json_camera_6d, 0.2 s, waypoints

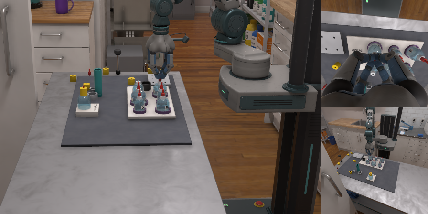R -2 -126 1980, -2 93 37, -59 28 -75, 2, tips 0 -11 157, 11 0 158, 0 10 157, -9 0 158. Camera 743, 2 -93 -38
{"arm": {"position": [-0.002, -0.126, 1.980], "rotation": [0.804, 0.231, -0.549, -0.595, 0.284, -0.752], "gripper": 0.002, "thumb": [0.000, -0.011, 0.157], "index": [0.011, 0.000, 0.158], "middle": [0.000, 0.010, 0.157], "ring": [-0.009, 0.000, 0.158]}}

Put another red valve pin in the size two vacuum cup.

{"arm": {"position": [-0.002, -0.125, 1.980], "rotation": [0.804, 0.231, -0.549, -0.595, 0.284, -0.752], "gripper": 0.006, "thumb": [0.000, -0.014, 0.157], "index": [0.014, 0.000, 0.158], "middle": [0.000, 0.013, 0.157], "ring": [-0.012, 0.000, 0.158]}}
